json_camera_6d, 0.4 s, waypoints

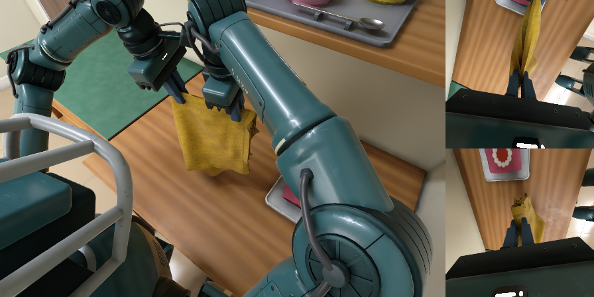R 30 -74 478, 18 47 86, -43 83 -36, 8. L -91 -117 514, 32 51 80, -43 83 -36, 7. Base. Camera 1492, -1 -59 -81
{"right": {"position": [0.030, -0.074, 0.478], "rotation": [0.885, 0.303, -0.353, -0.428, 0.828, -0.362], "gripper": 0.008}, "left": {"position": [-0.091, -0.117, 0.514], "rotation": [0.845, 0.231, -0.483, -0.432, 0.827, -0.360], "gripper": 0.007}, "base": [0.000, 0.000, 0.000]}

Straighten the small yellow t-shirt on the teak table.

{"right": {"position": [-0.014, -0.012, 0.413], "rotation": [0.913, 0.248, -0.323, -0.395, 0.732, -0.555], "gripper": 0.008}, "left": {"position": [-0.138, -0.051, 0.445], "rotation": [0.889, 0.147, -0.433, -0.392, 0.734, -0.555], "gripper": 0.004}, "base": [0.000, 0.000, 0.000]}
